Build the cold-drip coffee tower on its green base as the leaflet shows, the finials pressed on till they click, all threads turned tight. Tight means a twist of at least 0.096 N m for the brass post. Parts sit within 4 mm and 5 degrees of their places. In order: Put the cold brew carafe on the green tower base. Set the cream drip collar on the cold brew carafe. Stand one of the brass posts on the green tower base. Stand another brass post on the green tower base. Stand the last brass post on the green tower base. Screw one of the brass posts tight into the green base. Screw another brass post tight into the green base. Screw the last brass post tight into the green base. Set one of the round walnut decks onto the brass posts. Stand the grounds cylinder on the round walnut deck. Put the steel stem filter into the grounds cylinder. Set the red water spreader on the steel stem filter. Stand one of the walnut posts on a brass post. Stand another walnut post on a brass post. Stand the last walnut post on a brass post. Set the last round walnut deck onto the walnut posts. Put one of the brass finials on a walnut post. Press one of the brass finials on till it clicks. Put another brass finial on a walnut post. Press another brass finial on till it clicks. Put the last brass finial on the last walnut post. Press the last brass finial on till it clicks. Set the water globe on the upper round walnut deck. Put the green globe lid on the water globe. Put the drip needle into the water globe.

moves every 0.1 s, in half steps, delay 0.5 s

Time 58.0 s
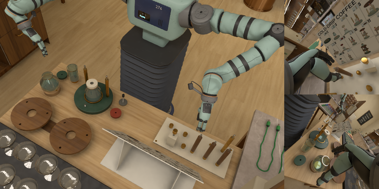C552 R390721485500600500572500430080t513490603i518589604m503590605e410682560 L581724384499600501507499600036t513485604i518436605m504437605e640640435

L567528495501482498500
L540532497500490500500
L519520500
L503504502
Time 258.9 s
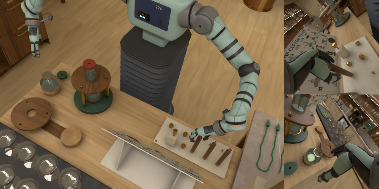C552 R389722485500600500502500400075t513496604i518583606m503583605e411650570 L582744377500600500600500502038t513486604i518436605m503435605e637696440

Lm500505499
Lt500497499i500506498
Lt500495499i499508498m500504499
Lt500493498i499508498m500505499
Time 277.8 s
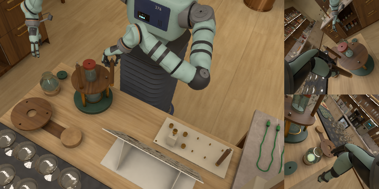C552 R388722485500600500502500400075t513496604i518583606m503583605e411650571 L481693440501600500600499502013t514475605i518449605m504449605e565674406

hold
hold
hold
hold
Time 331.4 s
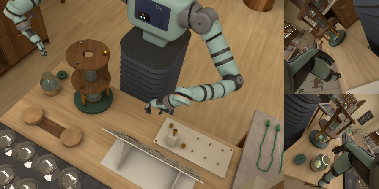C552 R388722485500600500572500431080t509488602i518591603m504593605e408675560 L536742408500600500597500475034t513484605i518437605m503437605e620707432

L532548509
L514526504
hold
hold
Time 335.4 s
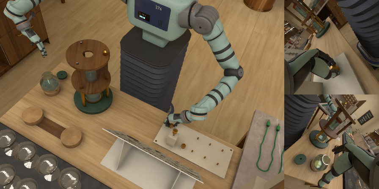C552 R388722485500600500572500431080t509488602i518591603m504593605e408676560 L559773412500600500597500476016t514477605i518448605m504448606e630716455

L501484503t499494498i499500500m498500498
Li500502499m500503498
Li501505498m501506498
hold
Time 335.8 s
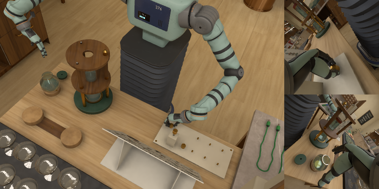C552 R388722485500600500572500431080t509488602i518591603m504593605e408676560 L559773412500600500597500476016t514476605i518447605m504448606e631716455

L500492500
L489468502500498500500t499500501i500502500m502503501
L474442507500494500500i500503501m502505501
L455430511500490500500i500504500
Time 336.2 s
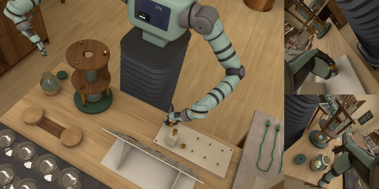C552 R388722485500600500572500431080t509488602i518591603m504593605e408676560 L559770412500600500597500476017t512474604i517444606m501445605e632714454

L438424515502488501500t500496500m501506499e485494471
L430422517501486503500t501492499e476498463
L427422518499486502500t502489497i500500499m500503497e470496455
L427422518500486500500e461494446
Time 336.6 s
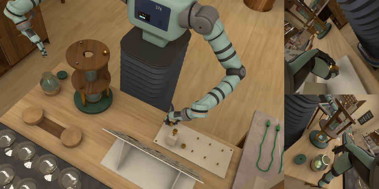C552 R388722485500600500572500431080t509488602i518591603m504593605e408676560 L558767412500600500597500477017t512476604i518446605m503447605e632713453

L430422517502486501500e453492444
L430422517502486501500t500498499i500499500m498500499e447490442
L430422517501486503500t499498498i499500500m498501499e437486439
L430422517501484503500t499497498i499501500m498502498e431480437
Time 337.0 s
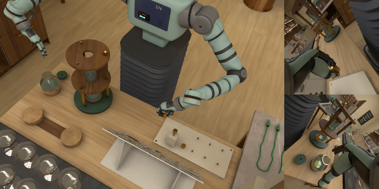C552 R388722485500600500572500431080t509488602i518591603m504593605e408675560 L545751415500600500599500486017t512478606i518449605m505449606e630711446

L429422519502484501500i499503500m499504498e422474436
L429420519502486501500t500495499i500504500m500505499e414464438
L430422517501486503500t500494500i500505500m502505500e412456444
L430422517499486502500e407450448
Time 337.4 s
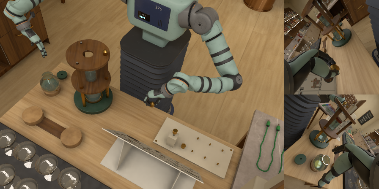C552 R388722485500600500572500431080t509488602i518591603m504593605e408675560 L529734419501600500600499497017t513475605i518446605m504447605e620709434

L429420519500486500500e403444455
L430422517502486501500
L430422517501486503500t500497499i501495500m500500499
L430422517501486503500t500495499m500499499
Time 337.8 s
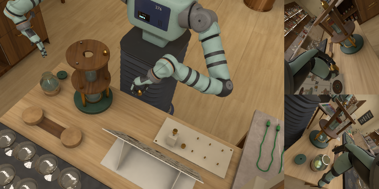C552 R388722485500600500572500431080t509488602i518591603m504593605e408675560 L512717422501600500600499508016t512476604i517446606m502447605e602703419

L429426519501484503500t500494498m500499499e407432493
L421442520499482502500t501494498i500499499m500501498e403444507
L411460521499482502500t500494498i500503499m500504498e403454519
L404474524501482503500t500496498m500507497e402464530
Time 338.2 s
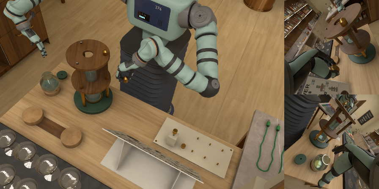C552 R388722485500600500572500431080t509488602i518591603m504593605e408675560 L496700426501600500598499519016t512476605i517448606m504448606e581689409

L401484525501480503500e406474540
L405490522499480502500e412478546
L413496521498482503500
L438510515500488504500
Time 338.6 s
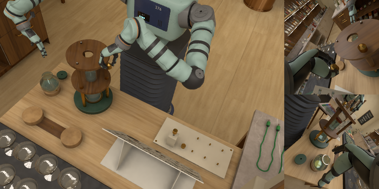C552 R388722485500600500572500431080t509488602i518591603m504593605e408675560 L478685430501600500595499532017t513474604i518443606m503445606e560674407

L466522509500492504500
L489516502
hold
L504498500
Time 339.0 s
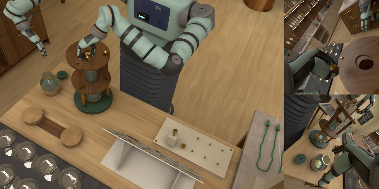C552 R388722485500600500572500431080t509488602i518591603m504593605e408675560 L456682435501600500589499545016t513475604i518445606m503447605e539666416

hold
hold
hold
L504498500
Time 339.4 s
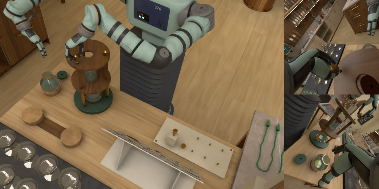C552 R388722485500600500572500431080t509488602i518591603m504593605e408675560 L446685438500600500586500552016t513475604i518445605m503447605e531666421

L506498502
hold
hold
hold
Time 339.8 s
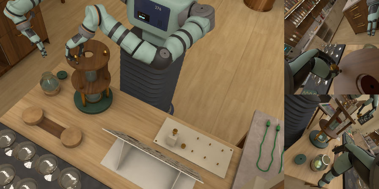C552 R388722485500600500572500431080t509488602i518591603m504593605e408675560 L446685438499600500586501551016t513475604i518445605m503447605e531666421

L506500499505500508500
L507506497509500515500
L509508496511500516500
L509506496509500515500
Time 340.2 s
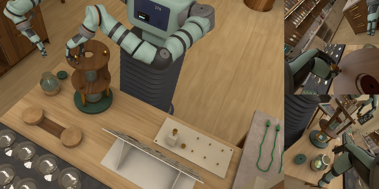C552 R388722485500600500572500431080t509488602i518591603m504593605e408675560 L446685438499600500586501551016t513475604i518445605m503447605e531666421

L506502499505500510500
hold
hold
L502496504
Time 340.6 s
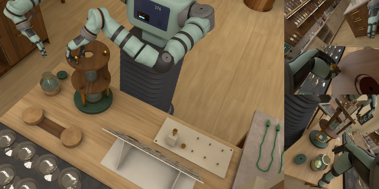C552 R388722485500600500572500431080t509488602i518591603m504593605e408675560 L446687437492600505586504552016t513475604i518445605m503447605e534669420

L502498504
hold
hold
hold
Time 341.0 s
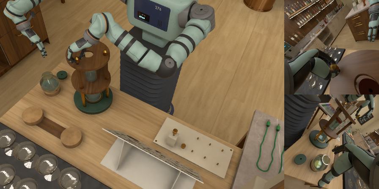C552 R388722485500600500572500431080t509488602i518591603m504593605e408675560 L447687437486599508585508552016t513475604i518445605m503447605e537674418

L502496501
hold
hold
L504498500
L504500500
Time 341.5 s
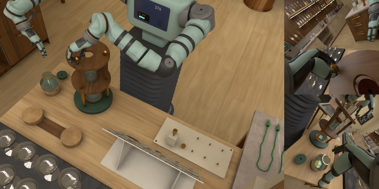C552 R388722485500600500572500431080t509488602i518591603m504593605e408675560 L446688438486599508585508552016t513475604i518445605m503447605e537674419

L504504500
L504506500
L503508499
L503510499
hold
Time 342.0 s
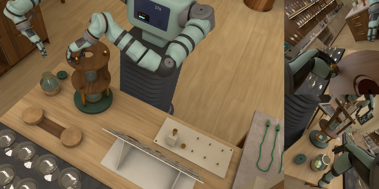C552 R388722485500600500572500431080t509488602i518591603m504593605e408675560 L446688438486599508585508552016t513475604i518445605m503447605e537674419

hold
L503496502
hold
Lt498507500i500494500m500494500
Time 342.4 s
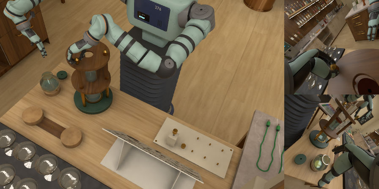C552 R388722485500600500572500431080t509488602i518591603m504593605e408675560 L446690437486599508585508552016t513475604i518445605m503447604e537675419

Lt498512500i500495500m500495499
Lt498513500i500495500m500495499
Lt499508500i500494500m500494500
Lt500501500i500496500m500494501
Lt500498501
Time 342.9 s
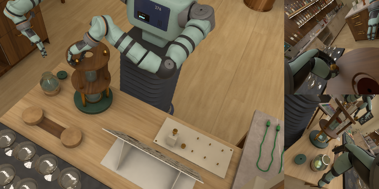C552 R388722485500600500572500431080t509488602i518591603m504593605e408675560 L446691437486599508585508552016t513475604i518445605m503447604e537676419

hold
Li499500500
hold
hold
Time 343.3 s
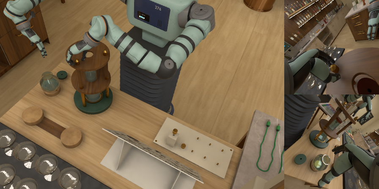C552 R388722485500600500572500431080t509488602i518591603m504593605e408675560 L446691437486599508585508552034t511486604i518439606m503441604e537676419

L503482502497500493500t502494500i500506500m500504501
L502466501493500486500
L499468502490500482500i500506500m500504500
L497478501489498484500t501495500i500506500m500505500
L501486498494498491500t500496500i500506500m500506500
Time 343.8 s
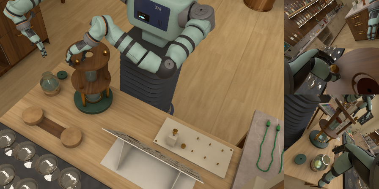C552 R388722485500600500572500431080t509488602i518591603m504593605e408675560 L446691437486599508585508552036t511485605i518436606m503436605e537676419

L503490499t500496500i500506500
Lt500496500i500506500m500505500
Lt500495500i500506500m500506500
L504498500t500495500m500506500
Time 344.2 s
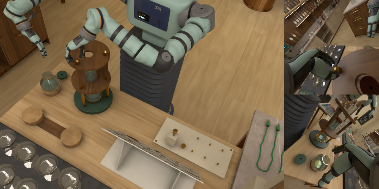C552 R388722485500600500572500431080t509488602i518591603m504593605e408675560 L446686437497600502586501552025t513479605i518442606m503440605e533668420

L503500502t500495500m500506500
L503502502t500498499i500503499m500501499
L503504502t501492498i500506498m501503499
L504506500t500498499i500501499
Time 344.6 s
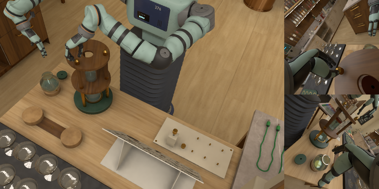C552 R388722485500600500572500431080t509488602i518591603m504593605e408675560 L446684437500600501585500552014t513475605i518450606m503447605e531665421

L504506500t500493498i500504498m500504499
L503508499t501488495i499507497m500505498
L502512501t501487495i499509497
L503518502t501493498i500505499m500502499
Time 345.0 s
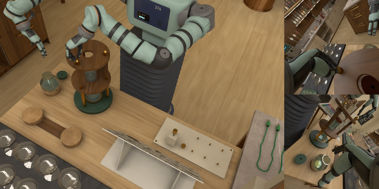C552 R388722485500600500572500431080t509488602i518591603m504593605e408675560 L446685437499600501585500552004t513470604i518454605m503452605e532666421

L503524499t500498500i500502500m500501500
L501524498i500502499
L501524498
hold
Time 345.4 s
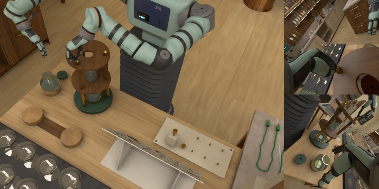C552 R388722485500600500572500431080t509488602i518591603m504593605e408675560 L446687437499600501585500552000t513466603i517456604m503455604e532667421

hold
hold
L505496496i500502499m501500500
L508472491t500505501i500495501m500494501
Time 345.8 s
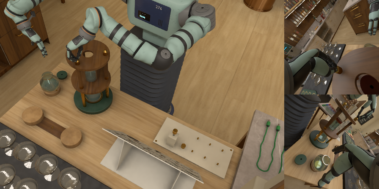C552 R389722485500600500572500431080t509488602i518591603m504593605e408676560 L446687437498600500585501552000t513465603i518456605m503454604e532668421

L517460477t500514501i500486501m500487501
L530464467500498500500t500518501i500483501m500486501
L547488452498496499500i500486500m500488500e537510476
L560514436498496499500
